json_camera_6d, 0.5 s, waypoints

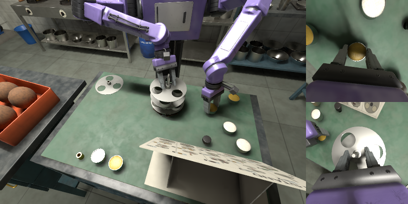R 70 -81 656, 21 91 37, -94 29 -18, 46. L 288 25 699, 19 77 61, -83 46 -32, 55. Camera 613, -5 -63 -78
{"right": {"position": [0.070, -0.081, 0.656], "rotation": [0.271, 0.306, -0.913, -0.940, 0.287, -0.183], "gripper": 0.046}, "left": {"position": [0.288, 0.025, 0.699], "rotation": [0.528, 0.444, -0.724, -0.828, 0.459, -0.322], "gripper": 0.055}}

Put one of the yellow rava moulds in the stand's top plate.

{"right": {"position": [0.061, -0.113, 0.596], "rotation": [0.194, 0.251, -0.948, -0.965, 0.225, -0.138], "gripper": 0.046}, "left": {"position": [0.259, -0.026, 0.669], "rotation": [0.437, 0.489, -0.755, -0.885, 0.386, -0.262], "gripper": 0.045}}
